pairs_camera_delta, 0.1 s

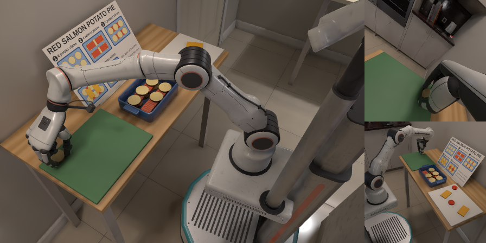R -430 128 1010, -3 64 77, -51 65 -56, 16, tips 21 40 177, 21 92 178, 9 62 105, -14 57 94, -30 56 85. Base. Camera 909, 3 -63 -77

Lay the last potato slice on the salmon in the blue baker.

position x=-31 y=-17 z=+14 rotation rx=+0.1 ry=-0.3 rz=+0.5 grip=-1 thumb thumb_x=+0 thumb_y=+0 thumb_z=+0 index index_x=-1 index_y=-1 index_z=+0 middle middle_x=+0 middle_y=+0 middle_z=+1 ring ring_x=+0 ring_y=+0 ring_z=+0 little little_x=+0 little_y=+0 little_z=+0 | base forward=+0 left=+0 turn_left=+0.0
